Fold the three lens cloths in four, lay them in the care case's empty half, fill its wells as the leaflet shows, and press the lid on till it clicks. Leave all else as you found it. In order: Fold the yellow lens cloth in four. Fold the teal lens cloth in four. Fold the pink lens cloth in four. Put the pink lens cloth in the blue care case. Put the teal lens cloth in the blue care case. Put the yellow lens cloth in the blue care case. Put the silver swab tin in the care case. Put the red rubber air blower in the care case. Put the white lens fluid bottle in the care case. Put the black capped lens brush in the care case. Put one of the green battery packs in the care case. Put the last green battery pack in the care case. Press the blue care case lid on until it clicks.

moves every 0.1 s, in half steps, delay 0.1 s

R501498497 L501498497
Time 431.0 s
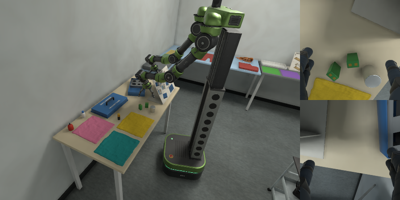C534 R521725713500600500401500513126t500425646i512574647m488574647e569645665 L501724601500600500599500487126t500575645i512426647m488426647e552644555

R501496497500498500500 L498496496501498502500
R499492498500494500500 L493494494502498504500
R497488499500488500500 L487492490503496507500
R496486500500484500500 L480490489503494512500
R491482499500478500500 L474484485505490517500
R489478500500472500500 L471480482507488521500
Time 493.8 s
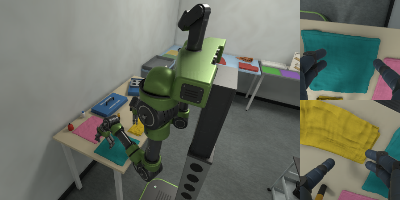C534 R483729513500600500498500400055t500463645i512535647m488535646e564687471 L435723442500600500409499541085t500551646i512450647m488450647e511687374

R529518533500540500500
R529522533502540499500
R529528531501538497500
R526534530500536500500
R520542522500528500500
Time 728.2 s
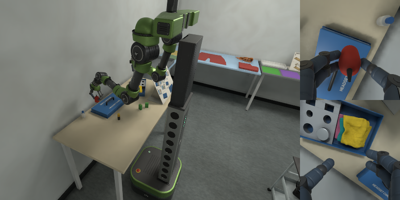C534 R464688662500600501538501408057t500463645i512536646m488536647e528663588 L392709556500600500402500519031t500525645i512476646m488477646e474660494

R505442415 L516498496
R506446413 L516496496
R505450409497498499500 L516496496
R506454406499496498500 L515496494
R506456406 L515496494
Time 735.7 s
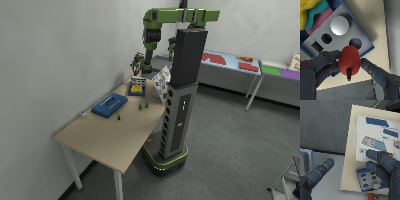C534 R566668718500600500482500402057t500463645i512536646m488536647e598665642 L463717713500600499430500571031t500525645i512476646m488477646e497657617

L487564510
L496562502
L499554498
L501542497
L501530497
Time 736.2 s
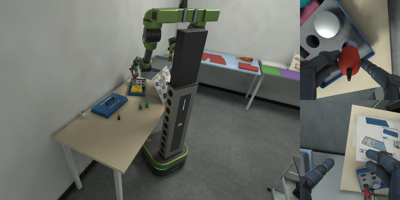C534 R566668718500600500482500402057t500463645i512536646m488536647e598665641 L461730715501600500429500571031t500525645i512476646m488477646e495655620

L501516497
hold
hold
hold
L499500498
L499502498
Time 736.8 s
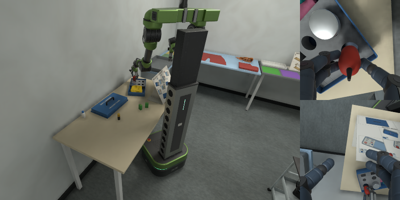C534 R566668718500600500482500402057t500463645i512536646m488536647e598665642 L461732715500600500429500571031t500525645i512476646m488477646e495655621

L497506499
L497510499
L497510497
L498510496
L498510496
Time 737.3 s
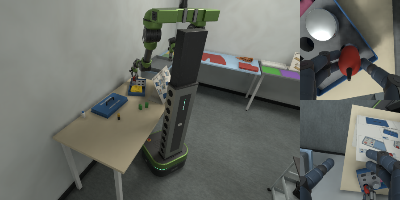C534 R566668718500600500482500402057t500463645i512536646m488536647e598665642 L461734715500600500429500571031t500525645i512476646m488477646e495654622

L499510498
L499510498
L502510499
L502510499
L501512497
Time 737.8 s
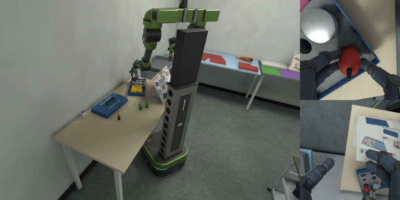C534 R566668718500600500482500402057t500463645i512536646m488536647e598665642 L461737715500600500429500571031t500525645i512476646m488477646e495654623

L501512497
L499512498
L501512497
L501510497
L501508497
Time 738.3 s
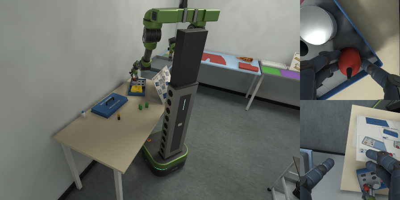C534 R566668718500600500482500402057t500463645i512536646m488536647e598665642 L461740715500600500429500571031t500525645i512476646m488477646e494653624

hold
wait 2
Lt500497499i500504499m500503499
Lt500499500i500500501m500501500
Lt500501500i500498500m500498500
Lt500502500i500497500m500497500
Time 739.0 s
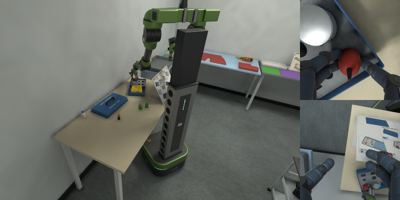C534 R566668718500600500482500402057t500463645i512536646m488536647e598665642 L461740715500600500429500571033t500526645i512476647m488477646e494653624

Lt500504500i500496500m500496500
Li500496500m500496500
Li500496500
hold
Li500498500
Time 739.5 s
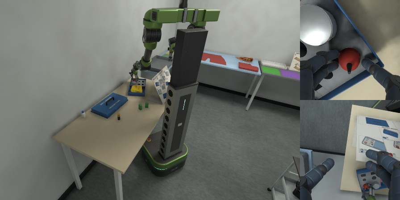C534 R566668718500600500482500402057t500463645i512536646m488536647e598665642 L461740715500600500429500571042t500530645i512470647m488471646e494653624

Li500499500
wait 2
L499486498
L499472498i500501500
L499454498i500499500m500499500
L500440496501498502500t500501500i500499500
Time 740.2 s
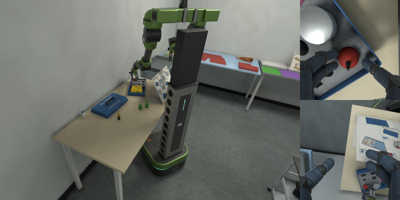C534 R566668718500600500482500402057t500463645i512536646m488536647e598665642 L461735715500600500429500571043t500530645i512470647m488471646e495654623

L501424493
L498412486498496501500
L490418456498490501500m500499500
L480428428500482500500
L473448401500476500500
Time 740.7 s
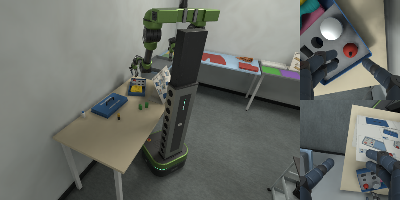C534 R566668718500600500482500402057t500463645i512536646m488536647e598665642 L459719707499600500424499565044t500531645i512469647m488470646e496658614

L469458391500474500500
L466468389500474500500
L463476388497474499500
L458482387497474499500
L455488389498474501500
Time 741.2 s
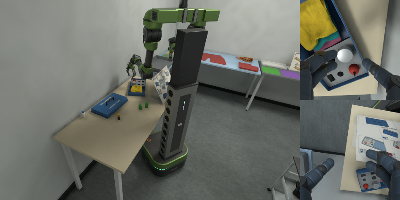C534 R566668718500600500482500402057t500463645i512536646m488536647e598665642 L450713683500600500413500549045t500531645i512469647m488470646e499664596

L452490392500474500500
L451492390500474500500
L449492391500472500500
L447494392498472501500
L447494392498472501500
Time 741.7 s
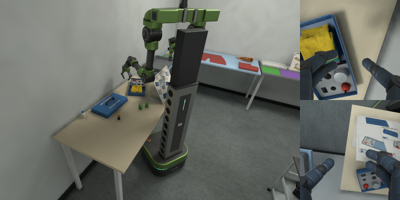C534 R566668718500600500482500402057t500463645i512536646m488536647e598665642 L440711661500600501405500532045t500531645i512469647m488470646e504665583

L448496394498472501500
L446496393498472501500
L446496393498472501500
L444496394498472501500
L445496395499472503500
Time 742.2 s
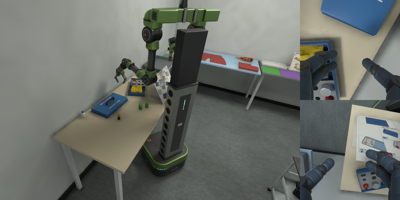C534 R566668718500600500482500402057t500463645i512536646m488536647e598665642 L427710636500600500400500509045t500531645i512469647m488470646e508665577

L445496395499472503500
L444496394500472500500
L444496394500474500500
L442496394498474501500
L443498396499474503500
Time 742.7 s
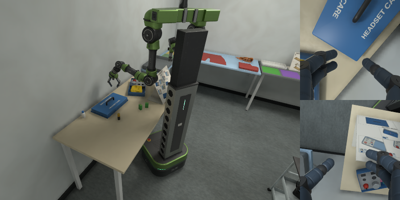C534 R566668718500600500482500402057t500463645i512536646m488536647e598665642 L414710613500600500401500488045t500531645i512469647m488470646e509665577

L443498396499474503500
L443500396498474501500
L441500397498474501500
L439502398501474502500
L439504398502476504500
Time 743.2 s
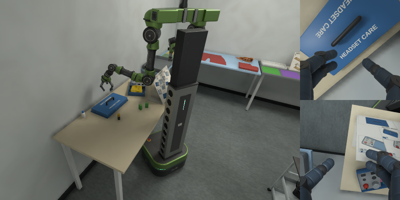C534 R566668718500600500482500402057t500463645i512536646m488536647e598665642 L401710590500600501405500469045t500531645i512469647m488470646e503665580

L435504399502476504500
L435506399500474504500
L434508400500474504500
L434510402500476504500
L432510403502476504500
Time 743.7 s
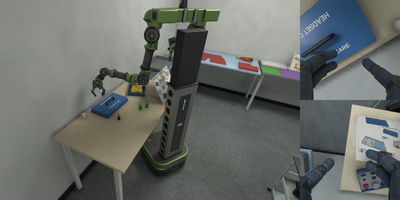C534 R566668718500600500482500402057t500463645i512536646m488536647e598665642 L387712571497600502412498453045t500531645i512469647m488470646e491664579

L431512405502476506500
L431514405502476506500
L432516407502478506500
L435522413502480504500
L439530424502484504500
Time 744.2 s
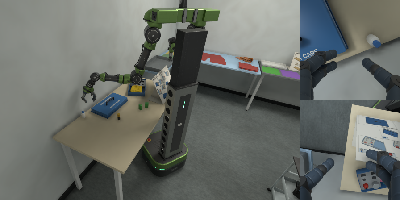C534 R566668718500600500482500402057t500463645i512536646m488536647e598665642 L372716550494600503421497439045t500531645i512469647m488470646e474660573

L448536439502486504500
L458536453500490504500
L470532465499492503500
L481524476
L489512485501498502500
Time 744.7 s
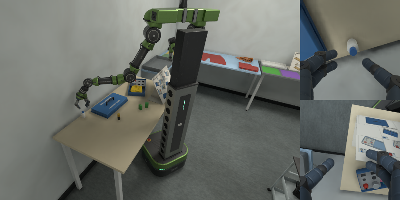C534 R566668718500600500482500402057t500463645i512536646m488536647e598665642 L362724540492600503426497433045t500531645i512469647m488470646e463654569

hold
hold
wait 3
L504500500
L505498502
L505498502
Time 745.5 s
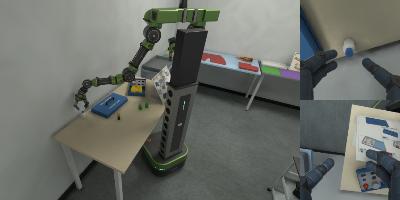C534 R566668718500600500482500402057t500463645i512536646m488536647e598665642 L362725539492600504426497433045t500531645i512469647m488470646e462654568

hold
hold
hold
L502500499
L500504500
L500508500
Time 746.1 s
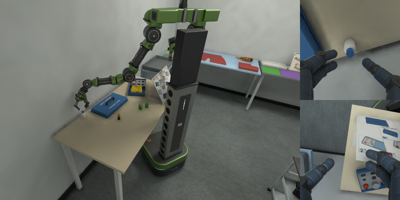C534 R566668718500600500482500402057t500463645i512536646m488536647e598665642 L362725540492600504426497433045t500531645i512469647m488470646e462654569

L500512500
L500512500
L500512500
L500512500
L500512500
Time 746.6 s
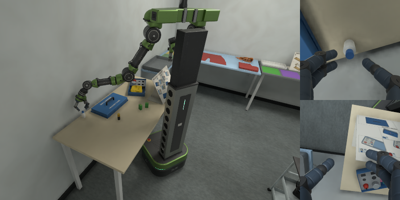C534 R566668718500600500482500402057t500463645i512536646m488536647e598665642 L361728540492600504426497433045t500531645i512469647m488470646e461653568

L500512500
L500510500
L502510499
L502512499
L502512499
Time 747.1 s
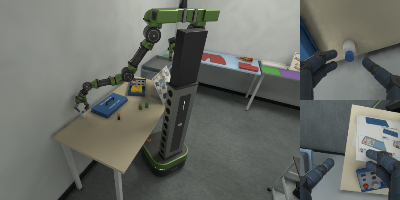C534 R566668718500600500482500402057t500463645i512536646m488536647e598665642 L361732540492600504426497433045t500531645i512469647m488470646e460652568

L502512499
L502512499
L502512499
L502512499
L503510501
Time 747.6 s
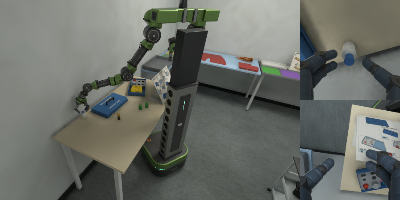C534 R566668718500600500482500402057t500463645i512536646m488536647e598665642 L361735540492600504426497433045t500531645i512469647m488470646e458651568

L503512501
L502510499
L502512499
L502512499
L504512498
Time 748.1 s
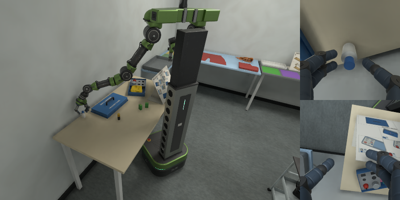C534 R566668718500600500482500402057t500463645i512536646m488536647e598665642 L361738540492600504426497433045t500531645i512469647m488470646e457650567

L502512499
L504512498
L502510499
L502506499
hold
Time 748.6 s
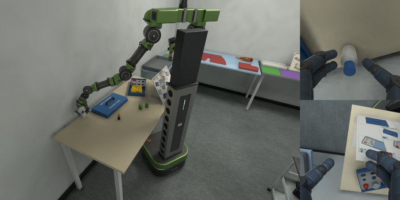C534 R566668718500600500482500402057t500463645i512536646m488536647e598665642 L360741540492600504426497433045t500531645i512469647m488470646e455649567

hold
L504498500
hold
hold
Lt500496500i500505500m500504500
hold
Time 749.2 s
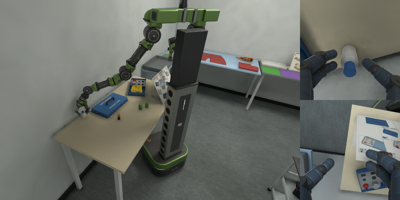C534 R566668718500600500482500402057t500463645i512536646m488536647e598665642 L361741540492600504426497433043t500530645i512470647m488470646e455649567

Lt500496500i500505500m500504500
Lt500496500i500505500m500504500
Lt500496500i500505500m500504500
Lt500496500i500505500m500504500
Lt500496500i500505500m500504500
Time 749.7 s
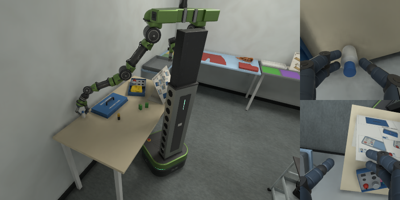C534 R566668718500600500482500402057t500463645i512536646m488536647e598665642 L361741540492600504426497433029t500524645i512478647m488477646e455649567

Lt500496500i500505500m500504500
Lt500501500i500505500m500504500
Lt500499500i500501500m500499500
Lt500495499i500503499m500501500
Lt500492498i500503498m500503499
Li500504498
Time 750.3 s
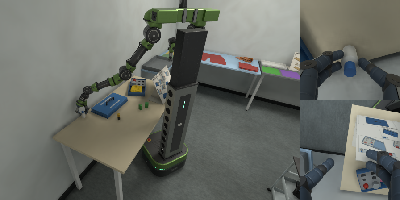C534 R566668718500600500482500402057t500463645i512536646m488536647e598665642 L361741540492600504426497433025t500521645i512480647m488479646e455649567

Li500506498m500505499
hold
hold
L502486499
L502476499
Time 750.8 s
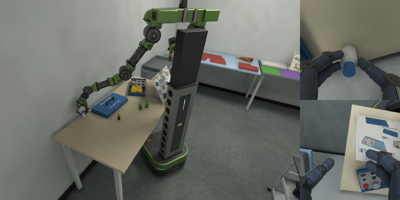C534 R566668718500600500482500402057t500463645i512536646m488536647e598665642 L361741540492600504426497433024t500521645i512480646m488479646e455649567

L502458499
L504446500499500498500
L509430501
L513420505
L528418519500504500500
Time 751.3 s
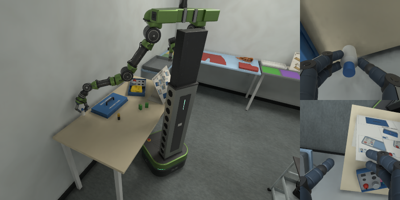C534 R566668718500600500482500402057t500463645i512536646m488536647e598665642 L362728540493600503426497432024t500521645i512480646m488479646e461653569

L539420536500508500500
L552430552500512500500
L561442561500514500500
L566458568500516500500
L566470574500518500500
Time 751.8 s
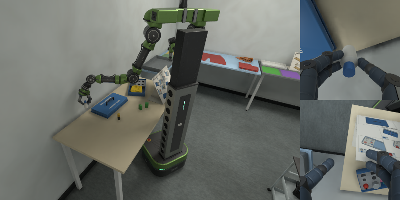C534 R566668718500600500482500402057t500463645i512536646m488536647e598665642 L371715550492600504422496438024t500521645i512480646m488479646e476660574

L567478576500518500500
L566482578502518499500
L566484578502520499500
L567486580502520499500
L567488580500520500500
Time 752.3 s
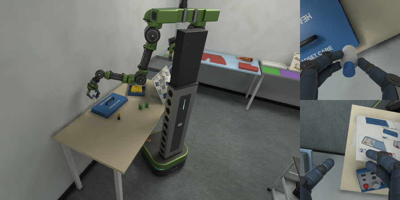C534 R566668718500600500482500402057t500463645i512536646m488536647e597665642 L385711567493600504414496450024t500521645i512480646m488479646e491664578

L565488581500520500500
L563490582502522499500
L563492582502522499500
L563492582502522499500
L563492582502522499500
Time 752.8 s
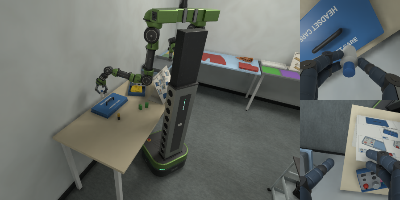C534 R566668718500600500482500402057t500463645i512536646m488536647e598665642 L400709587494600505406496466024t500521645i512480646m488479646e505665579

L563494582502522499500
L563496582502522499500
L561496583500522500500
L561496583500522500500
L561498583502524499500
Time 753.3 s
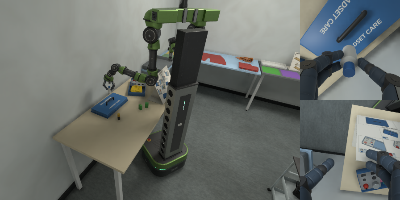C534 R566668718500600500482500402057t500463645i512536646m488536647e598665642 L413708605495600506402496482024t500521645i512480646m488479646e514665576

L561500583501524497500
L559500583502524499500
L560502585502526499500
L560502585502526499500
L559502583502528499500
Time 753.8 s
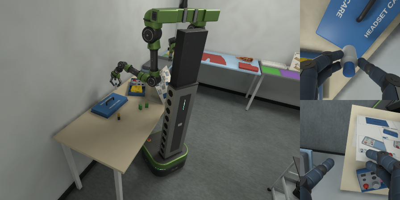C534 R566668718500600500482500402057t500463645i512536646m488536647e597665642 L426708624497600507400496501024t500521645i512480646m488479646e517665572

L559502583502528499500
L558504584502528499500
L558506586502530499500
L558506584502530499500
L558508584502530499500
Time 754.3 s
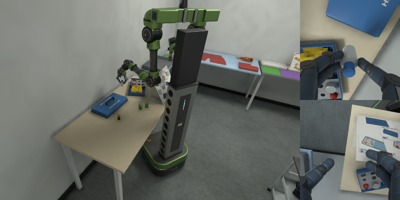C534 R566668718500600500482500402057t500463645i512536646m488536647e597665642 L439709643498600508403496522024t500521645i512480646m488479646e514665570

L558508584502528499500
L558508586499528498500
L558508584499528498500
L559508583502528499500
L559508583502528499500
